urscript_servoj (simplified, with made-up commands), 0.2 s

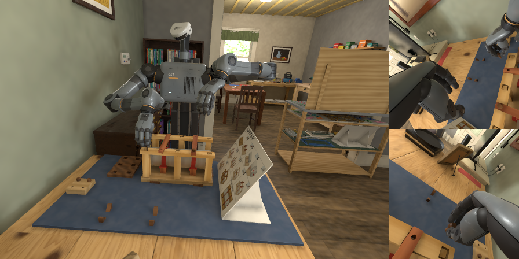R joints 35 43 -49 121 22 -89 68, 548 -96 953, -1 0 -100, 100 -6 -1, 9, tips 17 34 123, 25 60 124, 6 60 125, -13 54 121. L joints 67 86 -54 128 86 -58 27, 540 159 1123, 1 0 -100, -81 59 -1, 36, tips 17 -21 124, 26 -73 125, 6 -73 125, -15 -73 121. Torso joints 681. Base. Camera 1332 159 1322, -94 -5 -34, -7 100 5
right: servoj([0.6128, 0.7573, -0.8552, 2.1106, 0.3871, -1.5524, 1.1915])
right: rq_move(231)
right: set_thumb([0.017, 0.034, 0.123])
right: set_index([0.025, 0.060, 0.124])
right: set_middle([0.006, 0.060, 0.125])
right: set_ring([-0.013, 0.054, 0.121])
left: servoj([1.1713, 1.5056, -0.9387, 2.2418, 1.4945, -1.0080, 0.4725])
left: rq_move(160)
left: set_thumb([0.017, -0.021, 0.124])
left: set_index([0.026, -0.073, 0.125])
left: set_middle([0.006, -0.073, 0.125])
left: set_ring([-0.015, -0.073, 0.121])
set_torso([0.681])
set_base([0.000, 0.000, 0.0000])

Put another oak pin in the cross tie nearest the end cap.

right: servoj([0.6369, 0.7050, -0.9026, 2.1781, 0.3674, -1.6236, 1.2083])
right: rq_move(255)
right: set_thumb([0.019, 0.049, 0.118])
right: set_index([0.024, 0.052, 0.122])
right: set_middle([0.006, 0.053, 0.122])
right: set_ring([-0.014, 0.055, 0.121])
left: servoj([1.1707, 1.5059, -0.9390, 2.2424, 1.4929, -1.0067, 0.4732])
left: set_thumb([0.017, -0.020, 0.124])
left: set_index([0.025, -0.073, 0.125])
set_base([0.000, 0.000, 0.0002])
